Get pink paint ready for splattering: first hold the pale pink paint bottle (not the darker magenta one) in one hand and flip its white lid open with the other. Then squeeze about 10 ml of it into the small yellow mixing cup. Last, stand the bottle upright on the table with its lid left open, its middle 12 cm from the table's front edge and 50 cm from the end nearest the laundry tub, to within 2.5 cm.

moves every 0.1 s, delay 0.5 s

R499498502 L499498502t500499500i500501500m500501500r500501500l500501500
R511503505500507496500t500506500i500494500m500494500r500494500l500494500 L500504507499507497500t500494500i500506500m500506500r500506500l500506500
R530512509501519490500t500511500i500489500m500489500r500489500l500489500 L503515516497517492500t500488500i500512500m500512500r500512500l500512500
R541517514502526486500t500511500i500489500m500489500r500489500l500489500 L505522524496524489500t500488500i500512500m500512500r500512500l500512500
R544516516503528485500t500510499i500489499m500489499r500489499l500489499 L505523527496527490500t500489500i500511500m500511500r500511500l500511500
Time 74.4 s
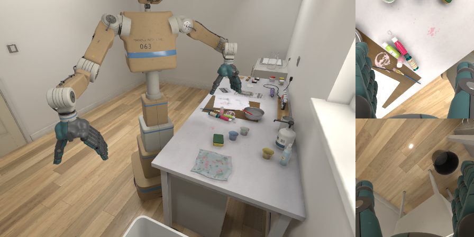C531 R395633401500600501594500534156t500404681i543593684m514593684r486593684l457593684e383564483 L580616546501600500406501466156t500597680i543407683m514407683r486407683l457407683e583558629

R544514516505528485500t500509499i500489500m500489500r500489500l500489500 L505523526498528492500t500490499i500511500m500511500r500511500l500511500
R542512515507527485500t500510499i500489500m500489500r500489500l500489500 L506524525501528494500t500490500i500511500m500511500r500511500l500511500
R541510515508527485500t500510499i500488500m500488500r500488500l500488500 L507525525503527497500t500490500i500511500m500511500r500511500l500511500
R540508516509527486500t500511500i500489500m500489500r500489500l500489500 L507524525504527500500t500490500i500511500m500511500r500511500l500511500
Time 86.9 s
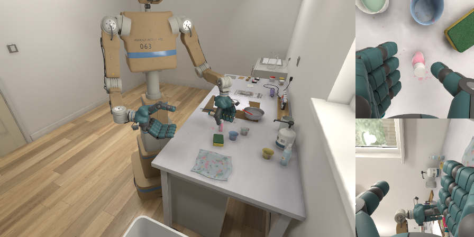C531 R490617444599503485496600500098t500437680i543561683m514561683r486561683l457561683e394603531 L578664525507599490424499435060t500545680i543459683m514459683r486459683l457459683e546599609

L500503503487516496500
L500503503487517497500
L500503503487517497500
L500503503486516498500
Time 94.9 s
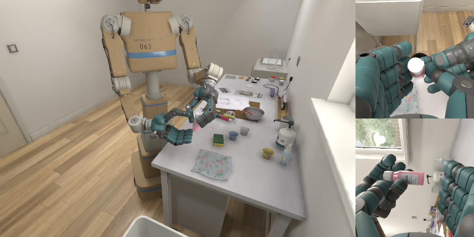C531 R510623441599493485507600499098t500436680i543561683m514561683r486561683l457561683e411598522 L525613439469570436410500544020t500531679i543485683m514485683r486485683l457485683e528595558

R502500501501499503500
R503499501501499502500
R504499501
R505498501
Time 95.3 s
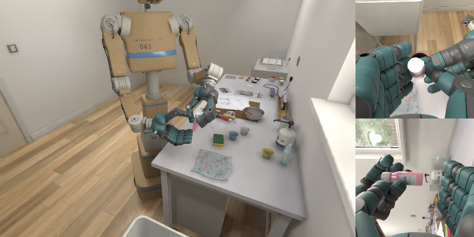C531 R511624441599497487503600501098t500436680i543561683m514561683r486561683l457561683e411598521 L525613439469570436410500544020t500531679i543485683m514485683r486485683l457485683e528595558

R504498501t500502500 Lt500481494m500512495r500510496
R502498501
hold
R500496501t500502500
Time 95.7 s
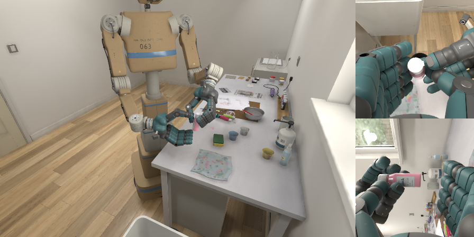C531 R512624441599501489499600503100t500435681i543561683m514561683r486561683l457561683e411597520 L525613439469570436410500544020t500531679i543485683m514485683r486485683l457485683e528595558

R501493501
R501491501
R501491501
R502490501t500500499
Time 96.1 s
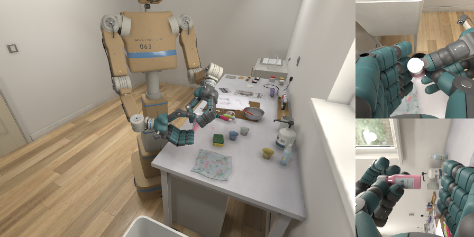C531 R514624440599501489499600503099t500435681i543561683m514561683r486561683l457561683e413596519 L525613439469570436410500544020t500531679i543485683m514485683r486485683l457485683e528595558

R503489501
R503488501t500497499
R503488500t500495500
R504487500t500492500
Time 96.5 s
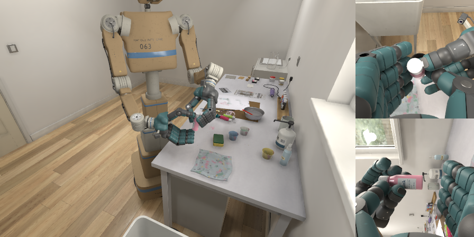C531 R514623440599501489499600503097t500438681i543561683m514561683r486561683l457561683e413597519 L525613439469570436410500544020t500531679i543485683m514485683r486485683l457485683e528595558

R504487500t500490500
R503488501t500488500
hold
Rt500498500
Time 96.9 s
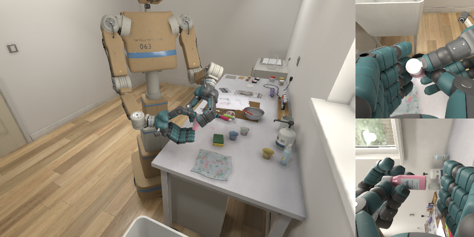C531 R515620440599502489499600503092t500443680i543561683m514561683r486561683l457561683e413597520 L525612439469570436410500544020t500530679i543485683m514485683r486485683l457485683e528595558

Rt500501500
Rt500502500
Lt500482495m500513494r500511496
hold
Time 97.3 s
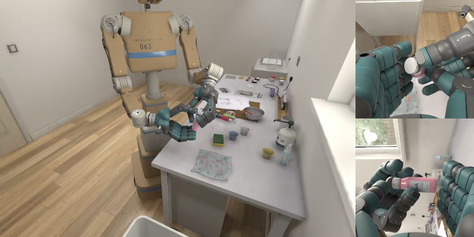C531 R516617440599501489499600503099t500436680i543561683m514561683r486561683l457561683e413597520 L525613439469570436410500544020t500530679i543485683m514485683r486485683l457485683e528595558

R494499503
R488500504
R488504504
R492508504
